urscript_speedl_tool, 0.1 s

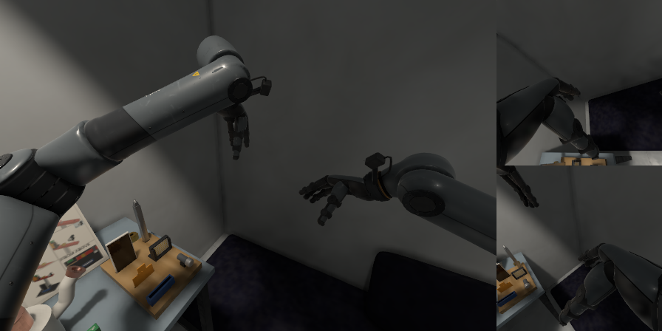R 171 263 380, -67 74 -1, -1 1 100, 96, tips 17 -13 122, 29 106 123, 6 107 125, -18 107 121. L -24 134 469, 0 100 0, -12 0 -99, 96, tips 17 13 122, 29 -106 123, 6 -107 125, -18 -107 121. Base. Head 7 22. Camera 1400, 0 37 93, 100 0 0

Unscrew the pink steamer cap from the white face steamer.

speedl(in_tool([0.000, 0.000, 0.000, 0.00, 0.00, 0.00]), a=5) # right
rq_move(0) # right
set_thumb([0.000, 0.000, 0.000]) # right
set_index([0.000, 0.000, 0.000]) # right
set_middle([0.000, 0.000, 0.000]) # right
set_ring([0.000, 0.000, 0.000]) # right
speedl(in_tool([0.000, 0.000, 0.000, 0.00, 0.00, 0.00]), a=5) # left
rq_move(0) # left
set_thumb([0.000, 0.000, 0.000]) # left
set_index([0.000, 0.000, 0.000]) # left
set_middle([0.000, 0.000, 0.000]) # left
set_ring([0.000, 0.000, 0.000]) # left
set_base([0.273, 0.000, 0.00])
set_head([0.00, 0.00])
